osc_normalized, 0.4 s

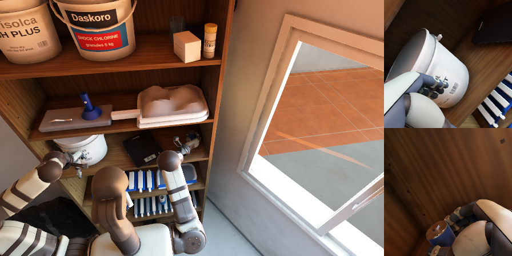R 611 -311 42, 98 -7 -18, -8 -100 0, 27, tips 13 18 104, 18 57 105, 3 59 105, -11 58 102. L 399 214 150, 0 0 -100, -100 0 0, 81, tips 13 10 103, 18 -89 104, 3 -89 105, -11 -90 102. Camera -189 -151 921, 69 -14 -71, -17 -98 2

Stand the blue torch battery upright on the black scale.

[0.015, 0.098, 0.125, -0.001, 0.004, 0.035, 0.72, 0.001, 0.007, -0.002, 0.001, -0.015, -0.001, 0.000, -0.016, -0.003, 0.000, 0.000, 0.000, 0.000, 0.000, 0.000, 0.000, 0.000, 0.000, -1.00, 0.000, 0.000, 0.000, 0.000, 0.000, 0.000, 0.000, 0.000, 0.000, 0.000, 0.000, 0.000]
